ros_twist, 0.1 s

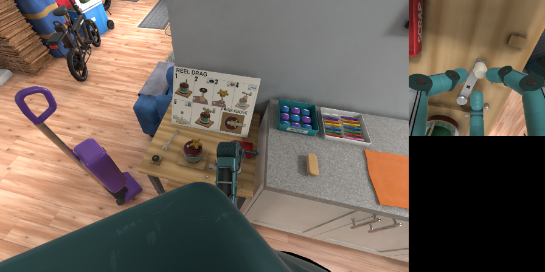R 313 364 60, 0 1 -100, -80 -60 0, 30, tips 0 -23 152, 20 11 152, -21 12 152. Base. Head 66 54. Camera 60 66 807, 24 54 -81, 91 -41 0

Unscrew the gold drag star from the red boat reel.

twist: {linear: {x: -0.054, y: 0.146, z: 0.154}, angular: {x: 0.00, y: 0.00, z: 0.00}}
gripper: {position: 0.061}
thumb: {thumb_x: 0.000, thumb_y: -0.061, thumb_z: 0.000}
index: {index_x: 0.055, index_y: 0.024, index_z: 0.000}
middle: {middle_x: -0.047, middle_y: 0.025, middle_z: 0.000}
cmd_vel: {linear: {x: 0.000, y: 0.000}, angular: {z: 0.00}}
head: {pan: 0.00, tilt: 0.00}
